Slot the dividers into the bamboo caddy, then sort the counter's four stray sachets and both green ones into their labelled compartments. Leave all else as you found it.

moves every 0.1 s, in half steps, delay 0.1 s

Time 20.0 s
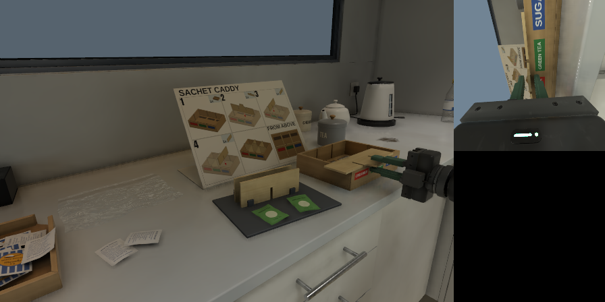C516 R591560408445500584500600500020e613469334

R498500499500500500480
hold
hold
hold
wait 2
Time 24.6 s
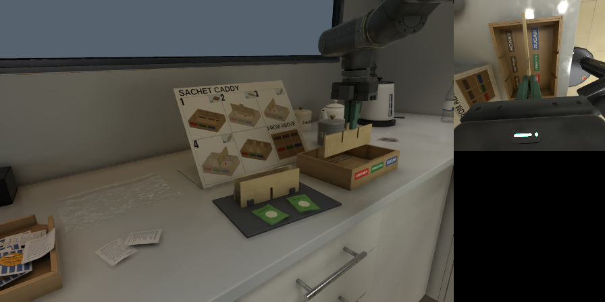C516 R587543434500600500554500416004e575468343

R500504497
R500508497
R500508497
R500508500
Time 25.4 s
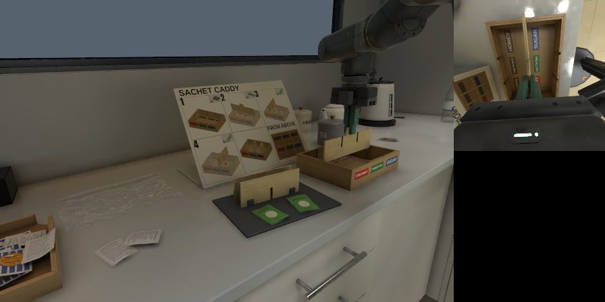C516 R587547434500600500554500416004e575469344

R500510497
R500508497
R500508497
R501510498
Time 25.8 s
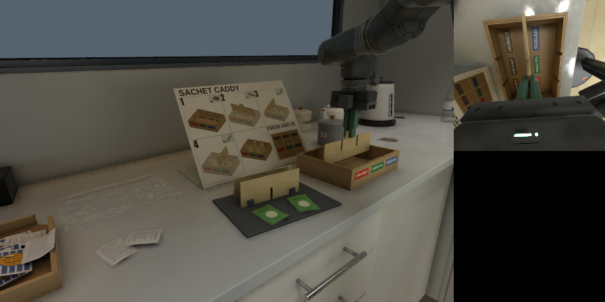C516 R587549434500600500554500416004e575469344

R501510498
R500508497
R500508497
R500510497
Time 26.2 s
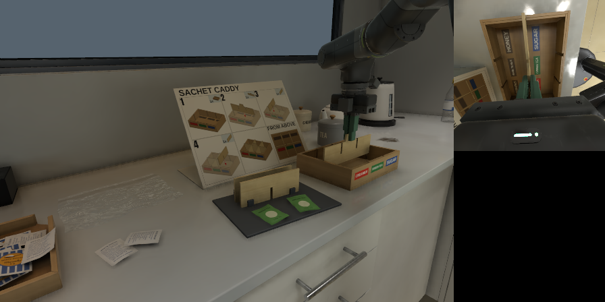C516 R587552434500600500554500416004e575469345

R500510497
R500508497
R501508498
R500510500
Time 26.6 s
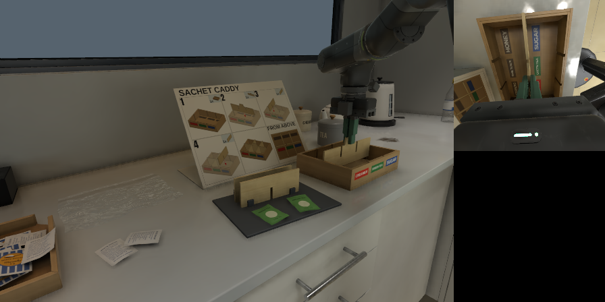C516 R587554434500600500554500416004e575470345

R500510497
R500508497
R500508497
R501510498
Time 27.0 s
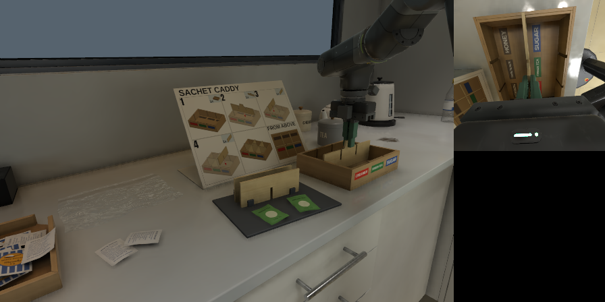C516 R587557434500600500554500416004e575470346

R501508498
R500510497
R500498497
hold
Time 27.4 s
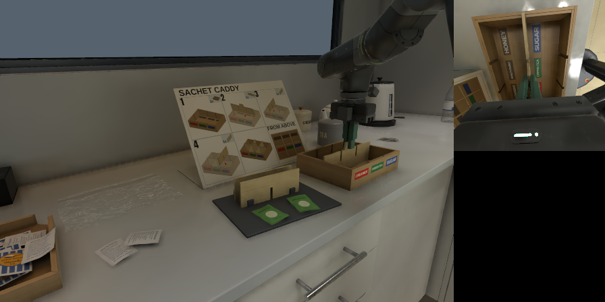C516 R588557434500600501554500416004e575470346

hold
hold
hold
hold
R500498497500500500516
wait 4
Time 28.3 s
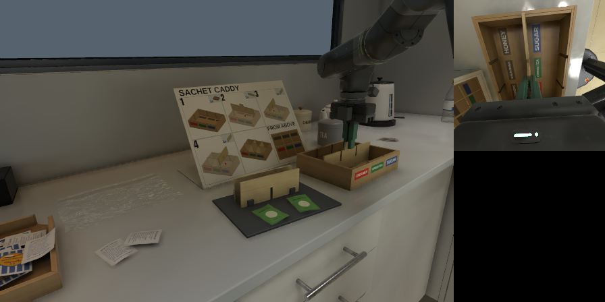C516 R588557434501600501554500416004e575470346

hold
R500484500
R500456500
R490438490
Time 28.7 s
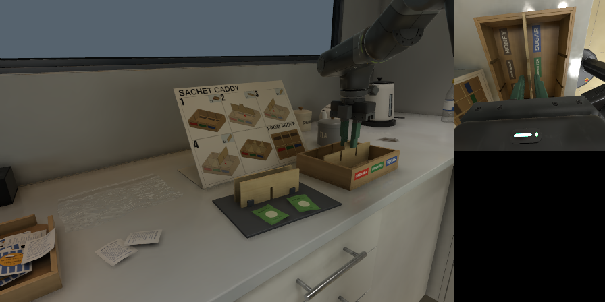C516 R588555434501600500554500416020e575470346

R469436477500502500500
R445452464500504500500
R422476450498504499500
R411494442498504499500
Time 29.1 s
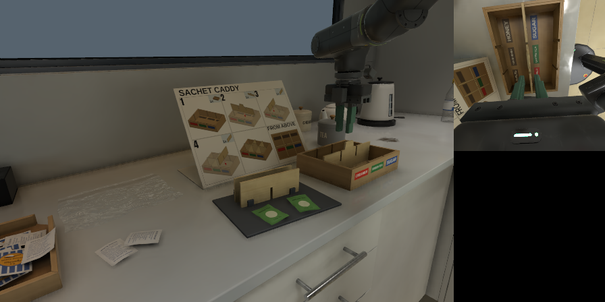C516 R579544429501600501553500415020e573466339

R407502441500504500500
R408502440500506500500
R408502440500506500500
R408502442499506502500
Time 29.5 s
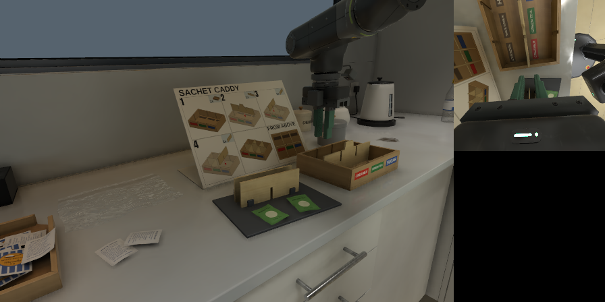C516 R559544416502600500549499413020e567461328

R408502442500506503500
R410500441
R408498440500504500500
R410498441499506502500
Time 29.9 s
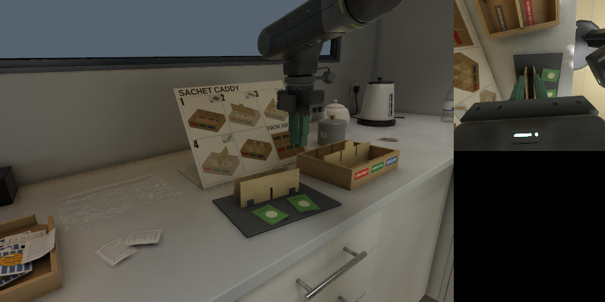C516 R539545403501600500546500411020e563458319

R411498442
R425496447500504503500
R442496460
R466498475
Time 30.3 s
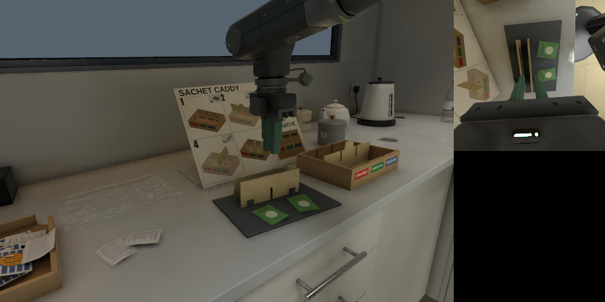C516 R521544392500600501543500410020e559456312

R486500489
hold
hold
hold
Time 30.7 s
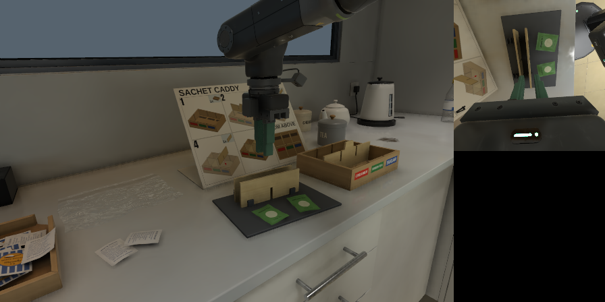C516 R518544390500600501543500410020e558456311

hold
R502520497
R502540497500502500500
R501556498
R501560498
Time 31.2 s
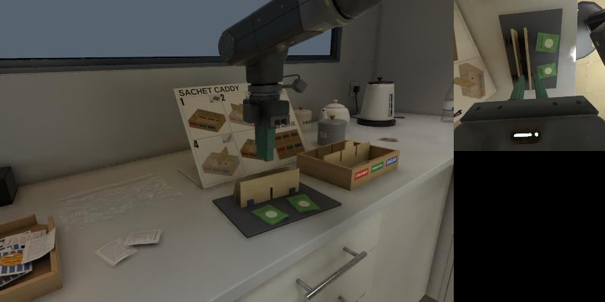C516 R519549390500600500542500409020e557457312

R501552498
R500540500500500500500
R501530498
R501524498
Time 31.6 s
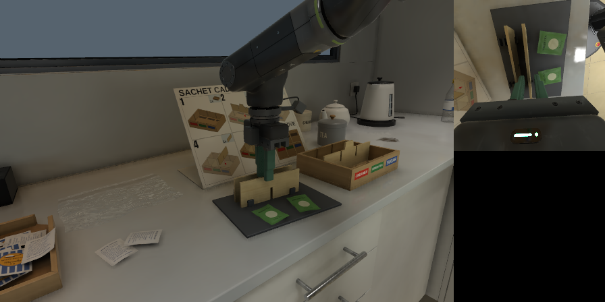C516 R519560390500600500542500409020e554458316

R500512497
hold
hold
hold
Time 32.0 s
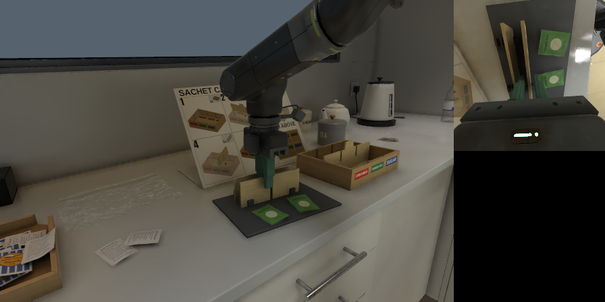C516 R518564390500600500542500409020e553459317

R501498498500500500480
hold
hold
hold
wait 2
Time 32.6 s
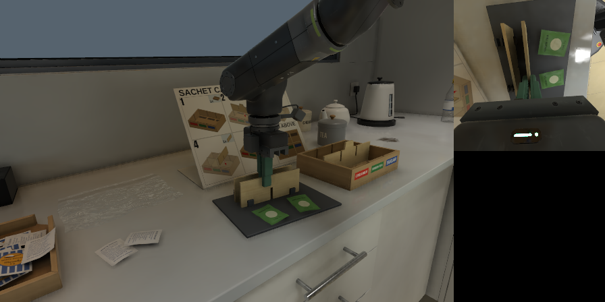C516 R518563390500600500542500409004e553459317

R501484498
R501458498
R502426497
R501402496
R515408503500488500500
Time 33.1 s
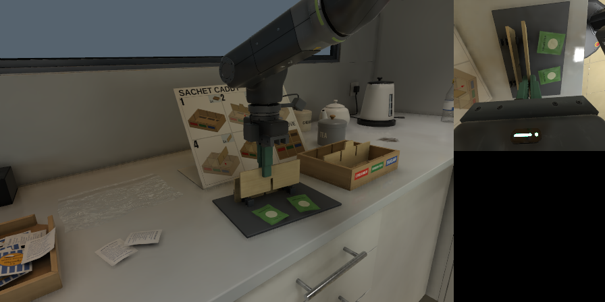C516 R519555390500600500542500409004e556458314

R538436516500468500500
R557462527500454500500
R567476530500448497500
R569484534500448497500
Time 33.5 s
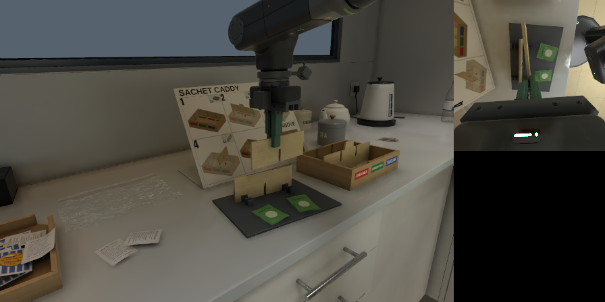C516 R524541392500600500556500417004e561456311

R568490535500448500500
R569494538500448500500
R569494538501448498500
R569496538501448498500
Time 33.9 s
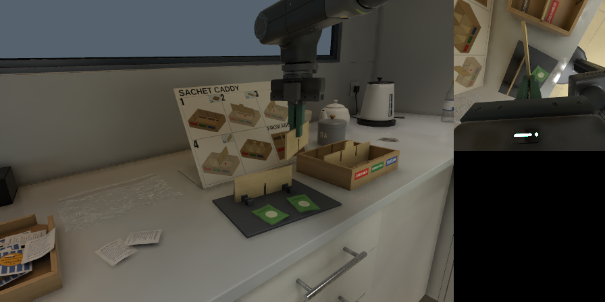C516 R541538401500600500586500449004e564456315

R568496535500448500500
R568498535500448500500
R568498535501448498500
R568498535501448498500
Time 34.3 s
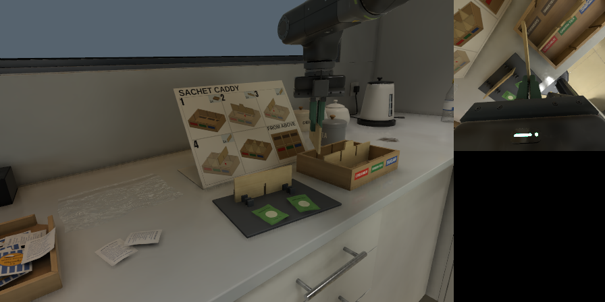C516 R554537409500600500598500481004e567458321

R568498535500448500500
R570500537502448501500
R568502535502448501500
R563508532500452500500
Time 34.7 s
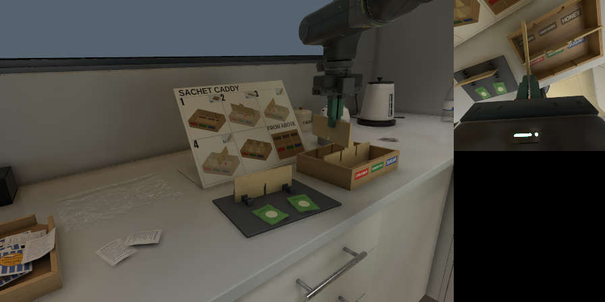C516 R568537418500600500598500520004e571460328

R553520526501460498500
R534532518501472498500
R514540505
R503532500500496500500
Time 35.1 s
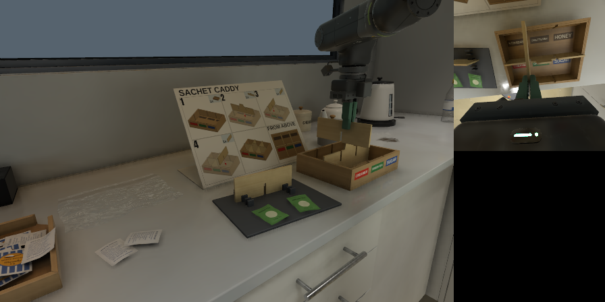C516 R582542425499600500585501553004e574463335

hold
R500502497
hold
hold
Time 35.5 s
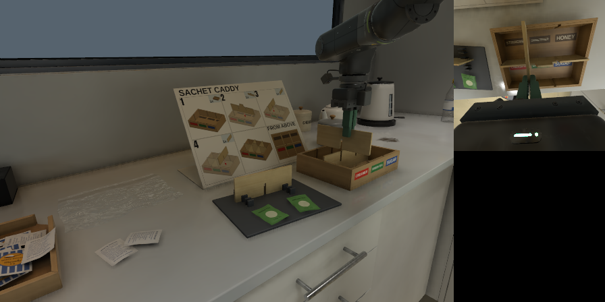C516 R582546425499600500584501554004e574464336

R498498499
R497500498501502498500
R497504498
R498508499
R501510498
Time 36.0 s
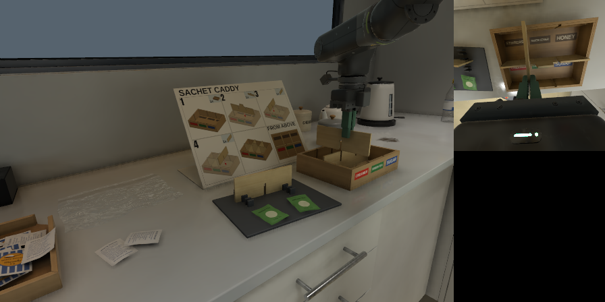C516 R581547425500600500585500553004e573464336

R501510498
R500508497
R500508497
R500510497
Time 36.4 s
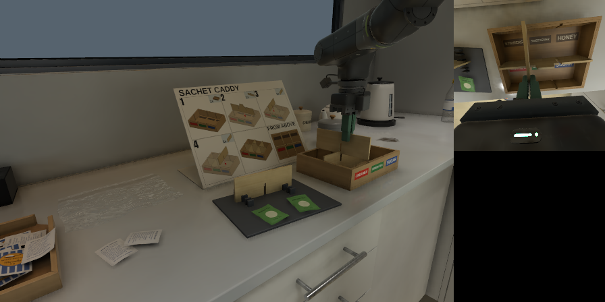C516 R582549425500600500585500553004e573464337

R500510497
R500508497
R498508499
R500510500
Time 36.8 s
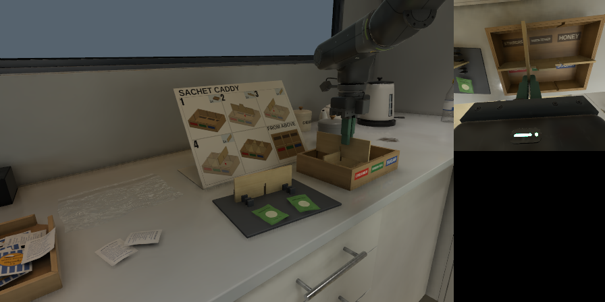C516 R582552425500600500585500553004e573465337

R501510498
R500508497
R500508497
R500510497
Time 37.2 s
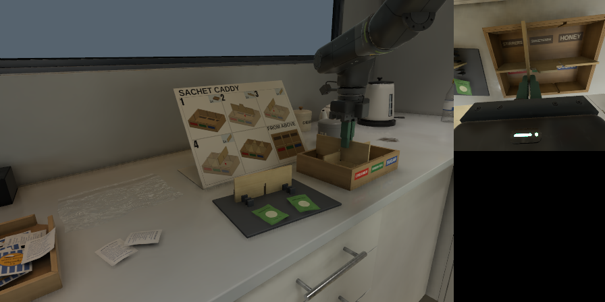C516 R581554425500600500585500553004e573465338

R500510497
R500510497
R500510497
R501510498
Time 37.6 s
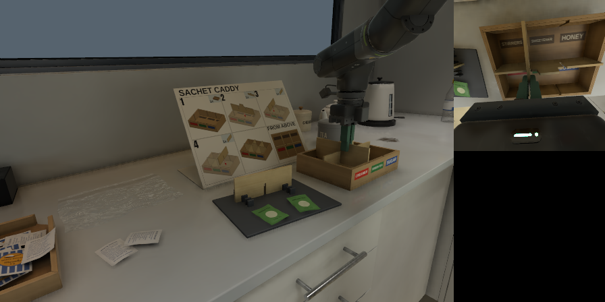C516 R582557425500600500585500553004e573465339

R500508500
R498508499
R500510497
R500510497
